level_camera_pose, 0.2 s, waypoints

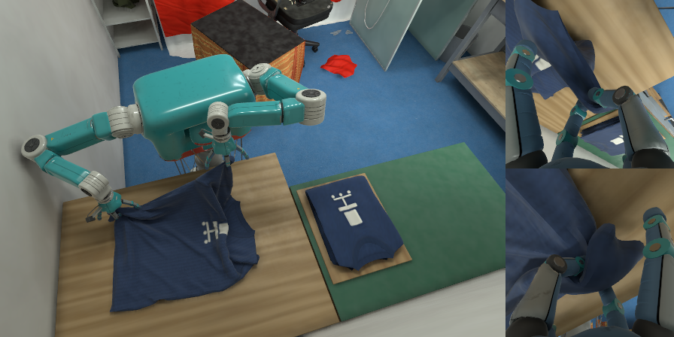R -526 1063 417, 2 100 -8, -30 8 95, 1, tips 0 -7 121, 77 0 122, 0 8 126, -75 0 121. L -93 891 545, 6 98 -18, -28 19 94, 0, tips 0 7 121, 76 0 121, 0 -5 125, -76 0 122. Base. Camera 1132, 0 86 50, 100 0 0
R369766354502600492470508595001t500500500i500500500m500500500r500500500 L477723386506598482472519594000t500500500i500500500m500500500r500500500 B500500500

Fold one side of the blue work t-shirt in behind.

R368766355501600492470508595000t500529476i499500500m500456449 L477723387506598483472518594000t500472476m500542450
